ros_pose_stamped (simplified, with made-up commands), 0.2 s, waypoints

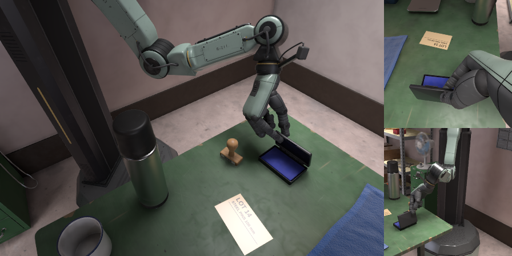R 668 -198 82, 60 -18 -78, -71 -57 -41, 0, tips 19 45 149, 22 65 151, 7 52 90, -13 48 79. Camera 554 -683 550, -19 70 -69, 98 21 -6
pose: {position: {x: 0.6677, y: -0.1978, z: 0.0816}, orientation: {x: -0.826, y: 0.456, z: -0.322, w: 0.069}}
gripper: {position: 0.0000}
thumb: {thumb_x: 0.0194, thumb_y: 0.0447, thumb_z: 0.1492}
index: {index_x: 0.0219, index_y: 0.0653, index_z: 0.1510}
middle: {middle_x: 0.0074, middle_y: 0.0525, middle_z: 0.0896}
ring: {ring_x: -0.0134, ring_y: 0.0482, ring_z: 0.0794}

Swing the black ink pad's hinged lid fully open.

pose: {position: {x: 0.6677, y: -0.1974, z: 0.0812}, orientation: {x: -0.828, y: 0.456, z: -0.320, w: 0.068}}
thumb: {thumb_x: 0.0204, thumb_y: 0.0547, thumb_z: 0.1452}
index: {index_x: 0.0239, index_y: 0.0553, index_z: 0.1470}
middle: {middle_x: 0.0084, middle_y: 0.0525, middle_z: 0.0856}
ring: {ring_x: -0.0134, ring_y: 0.0482, ring_z: 0.0754}
